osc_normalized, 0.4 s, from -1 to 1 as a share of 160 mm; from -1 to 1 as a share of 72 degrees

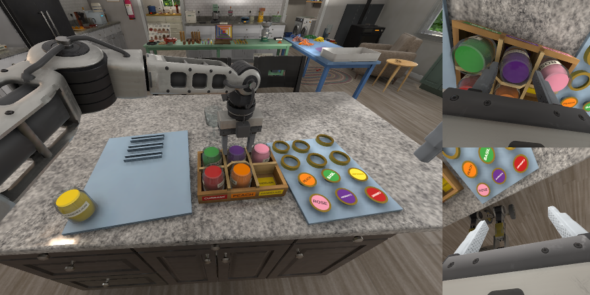R 357 -330 248, 0 0 -100, 0 -100 0, 110. L 502 24 85, 0 0 -100, 31 -95 0, 63. Base. Head 9 42. Camera 123 13 427, 74 12 -67, 16 -99 0

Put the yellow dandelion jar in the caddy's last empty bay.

[0.000, 0.000, 0.000, 0.000, 0.000, 0.000, -1.00, -0.016, 0.023, 0.100, 0.000, 0.000, 0.000, -0.21, 0.000, 0.000, 0.000, 0.000, 0.000]
